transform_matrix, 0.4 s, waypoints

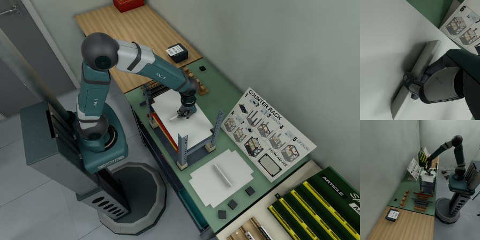R 424 -42 1066, -59 7 -80, 80 -10 -60, 0, tips 43 56 112, 20 38 112, 5 40 64. Base. Camera 164 -531 1908, 25 48 -84, 88 -47 0
matrix: 0.124 0.796 -0.593 0.424 0.992 -0.100 0.074 -0.042 0.000 -0.597 -0.802 1.066; gripper: 0.000; thumb: 0.043 0.056 0.112; index: 0.020 0.038 0.112; middle: 0.005 0.040 0.064
base: 0.000 0.000 0.000

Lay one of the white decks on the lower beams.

matrix: 0.124 0.799 -0.588 0.421 0.992 -0.102 0.071 -0.045 -0.004 -0.593 -0.806 1.035; thumb: 0.027 0.060 0.113; index: 0.019 0.035 0.109; middle: 0.005 0.041 0.064
